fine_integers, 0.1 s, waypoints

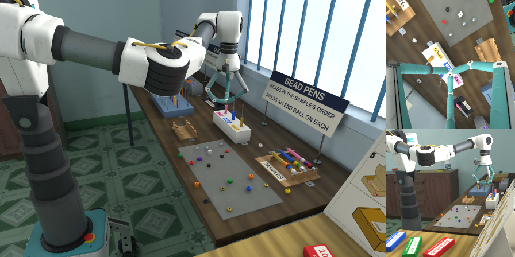R 649 -6 111, 0 0 -100, -59 81 0, 9, tips 0 -12 166, 9 5 167, -10 5 167. Base. Camera 332 -883 506, 19 87 -46, 98 -22 0
64946,-558,11111,9695,-29879,-31,949,0,-1175,16603,907,515,16651,-985,544,16652,0,0,0

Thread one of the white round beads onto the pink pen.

67262,4940,13181,10236,-29767,23,0,0,-905,16448,372,187,16320,-450,288,16334,-2,50,2
